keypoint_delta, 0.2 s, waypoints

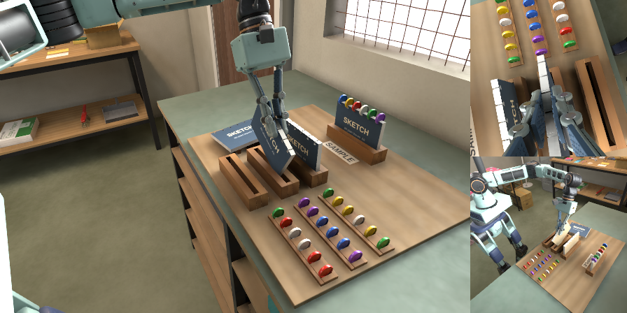R 63 303 546, 17 91 -37, -91 0 -41, 10. Base. Camera 457, -4 56 83, 100 7 0

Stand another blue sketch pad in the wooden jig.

R491515520511480463519480466 B500500500
